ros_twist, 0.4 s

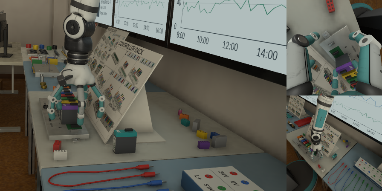R 265 -195 851, 0 5 -100, -7 100 5, 121, tips 0 -72 147, 68 -22 146, 35 57 147, -35 56 147, -68 -22 146. Base. Camera 124 -1185 1160, 32 92 -24, 95 -31 9

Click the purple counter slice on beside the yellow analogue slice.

twist: {linear: {x: 0.000, y: -0.001, z: 0.000}, angular: {x: 0.00, y: 0.00, z: 0.00}}
gripper: {position: 0.119}
thumb: {thumb_x: 0.000, thumb_y: -0.004, thumb_z: 0.000}
index: {index_x: 0.004, index_y: -0.002, index_z: 0.000}
middle: {middle_x: 0.019, middle_y: 0.010, middle_z: 0.000}
ring: {ring_x: -0.024, ring_y: 0.012, ring_z: 0.002}
little: {little_x: -0.004, little_y: -0.002, little_z: 0.000}
cmd_vel: {linear: {x: 0.000, y: 0.000}, angular: {z: 0.000}}
